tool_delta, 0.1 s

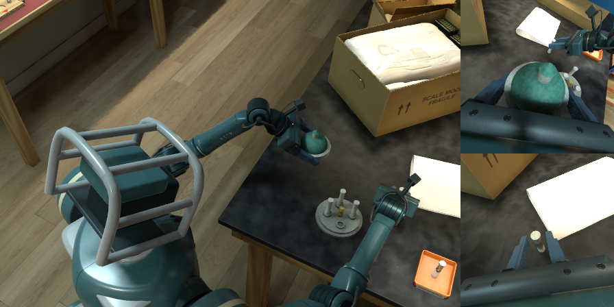R 495 1085 812, 45 57 69, 84 0 -54, 32. L 241 984 901, 80 59 -10, -12 0 -99, 98. Base. Camera 1141, 0 75 67, 100 0 0

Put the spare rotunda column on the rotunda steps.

R501500512499500501468 L500500499500500500490 B500500500
